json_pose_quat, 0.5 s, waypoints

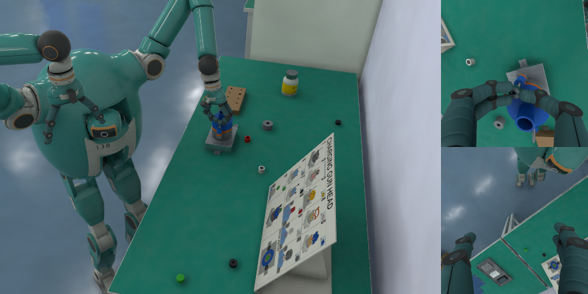R 322 -187 395, 0 0 -100, 0 100 0, 126, tips 0 -75 146, 12 74 147, -12 74 147. L 301 368 135, 24 6 -97, -94 -23 -25, 8, tips 0 15 128, 12 -10 131, -12 -10 131. Base. Camera 1214 -500 1067, -55 53 -64, 67 74 3
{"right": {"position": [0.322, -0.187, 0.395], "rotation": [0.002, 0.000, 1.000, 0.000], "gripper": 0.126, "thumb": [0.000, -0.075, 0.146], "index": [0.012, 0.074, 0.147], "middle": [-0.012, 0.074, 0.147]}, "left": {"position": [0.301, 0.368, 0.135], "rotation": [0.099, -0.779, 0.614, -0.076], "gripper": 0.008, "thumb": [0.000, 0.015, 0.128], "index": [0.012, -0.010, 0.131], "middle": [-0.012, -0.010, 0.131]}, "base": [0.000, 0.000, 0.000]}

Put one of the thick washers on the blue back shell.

{"left": {"position": [0.301, 0.367, 0.128], "gripper": 0.000, "thumb": [0.000, 0.012, 0.128], "index": [0.012, -0.006, 0.128], "middle": [-0.012, -0.006, 0.128]}}
